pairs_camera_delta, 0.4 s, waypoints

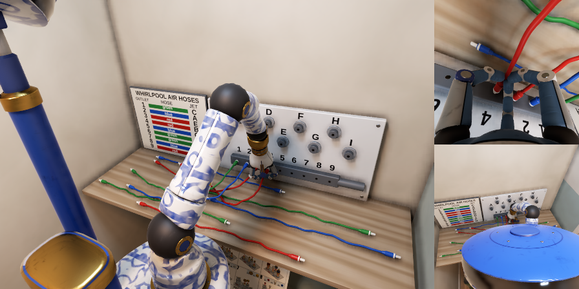R 187 130 1159, 20 71 67, -84 -23 49, 3, tips 0 -12 133, 8 6 132, -3 6 132. Base. Camera 1655, -7 -86 -50

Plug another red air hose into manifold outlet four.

position x=+6 y=-5 z=+9 rotation rx=+0.1 ry=+0.0 rz=-0.1 grip=+6 thumb thumb_x=+0 thumb_y=+20 thumb_z=-16 index index_x=-22 index_y=-13 index_z=-23 middle middle_x=+19 middle_y=-15 middle_z=-22 | base forward=+0 left=+0 turn_left=+0.0
